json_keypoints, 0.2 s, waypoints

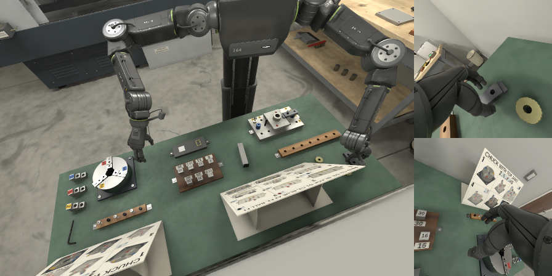R 463 -461 205, 0 0 -100, 94 -34 0, 65, tips 13 0 104, 20 78 105, 5 78 105, -8 34 56, -18 33 50. L 495 419 25, -1 0 -100, 14 -99 0, 45, tips 13 -10 105, 20 -69 106, 6 -67 106, -8 -34 55, -18 -33 50. Base. Camera 842 -196 815, -56 -4 -83, 6 99 -8
{"right": {"points": [463.7, -461.0, 325.2, 423.3, -446.6, 205.3, 503.5, -475.7, 205.1], "thumb": [12.7, 0.5, 104.4], "index": [19.6, 78.5, 105.1], "middle": [5.2, 78.3, 105.1], "ring": [-8.4, 33.7, 55.7], "little": [-18.0, 32.5, 50.1]}, "left": {"points": [495.3, 419.1, 145.4, 499.0, 386.3, 25.5, 490.2, 450.8, 25.3], "thumb": [12.7, -10.3, 104.6], "index": [20.0, -69.0, 105.8], "middle": [5.5, -67.1, 105.6], "ring": [-8.1, -33.9, 55.3], "little": [-17.6, -32.7, 49.6]}, "base": [0.0, 0.0, 0.000]}

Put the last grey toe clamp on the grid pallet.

{"right": {"points": [463.6, -460.8, 325.0, 423.1, -445.8, 205.2, 503.2, -475.6, 204.9], "thumb": [12.7, 0.3, 104.3], "middle": [5.2, 78.5, 105.1], "ring": [-8.5, 34.5, 55.6], "little": [-17.7, 32.6, 50.2]}, "left": {"points": [495.7, 420.3, 133.7, 498.6, 394.6, 13.8, 491.5, 444.9, 13.6], "thumb": [12.8, -16.5, 104.6], "index": [20.0, -60.5, 105.8], "middle": [5.5, -57.3, 105.6], "ring": [-8.1, -34.4, 55.1], "little": [-18.3, -33.6, 49.0]}, "base": [-0.4, 0.8, 0.001]}
